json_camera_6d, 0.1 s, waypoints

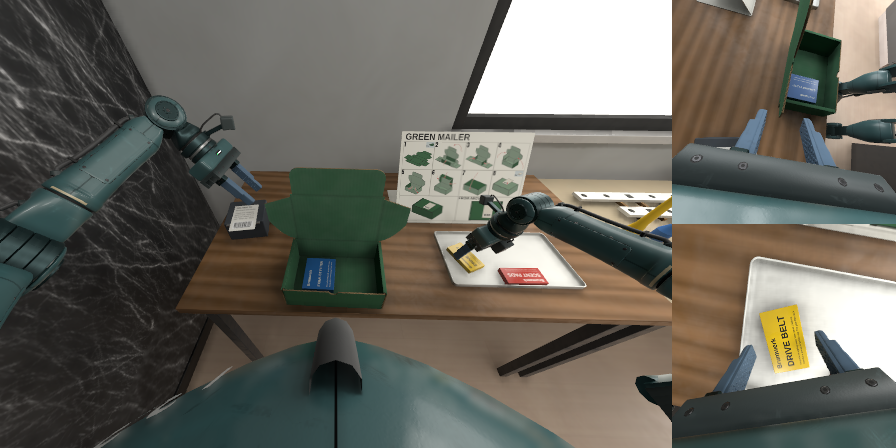R 391 77 652, -10 53 84, 93 -26 27, 79. L -201 -76 536, 60 60 53, -6 69 -72, 46. Base. Head 0 45. Camera 564, 0 -71 -71
{"right": {"position": [0.391, 0.077, 0.652], "rotation": [-0.363, -0.808, 0.464, 0.927, -0.261, 0.270], "gripper": 0.079}, "left": {"position": [-0.201, -0.076, 0.536], "rotation": [0.799, -0.401, -0.448, -0.059, 0.688, -0.723], "gripper": 0.046}, "base": [0.000, 0.000, 0.000], "head": [0.000, 0.787]}

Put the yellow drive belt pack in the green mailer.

{"right": {"position": [0.391, 0.097, 0.672], "rotation": [-0.360, -0.811, 0.460, 0.928, -0.263, 0.263], "gripper": 0.079}, "left": {"position": [-0.200, -0.075, 0.535], "rotation": [0.800, -0.403, -0.444, -0.056, 0.687, -0.725], "gripper": 0.045}, "base": [0.000, 0.000, 0.000], "head": [0.001, 0.786]}
